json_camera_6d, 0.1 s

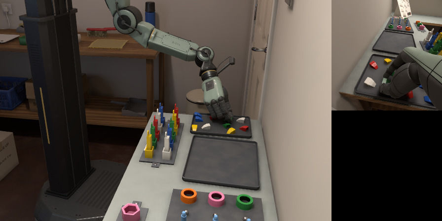R 243 26 1350, 47 85 23, -30 41 -86, 7, tips 20 37 149, 21 73 151, 8 52 90, -13 49 79. Base. Camera 617, 1 -91 -42
{"arm": {"position": [0.243, 0.026, 1.350], "rotation": [0.827, -0.340, -0.447, -0.300, 0.405, -0.864], "gripper": 0.007, "thumb": [0.020, 0.037, 0.149], "index": [0.021, 0.073, 0.151], "middle": [0.008, 0.052, 0.090], "ring": [-0.013, 0.049, 0.079]}, "base": [0.000, 0.000, 0.000]}

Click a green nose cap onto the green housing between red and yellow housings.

{"arm": {"position": [0.242, 0.026, 1.350], "rotation": [0.828, -0.339, -0.446, -0.300, 0.404, -0.864], "gripper": 0.000, "thumb": [0.020, 0.045, 0.147], "index": [0.022, 0.066, 0.148], "middle": [0.008, 0.052, 0.087], "ring": [-0.013, 0.049, 0.077]}, "base": [0.000, 0.000, 0.000]}
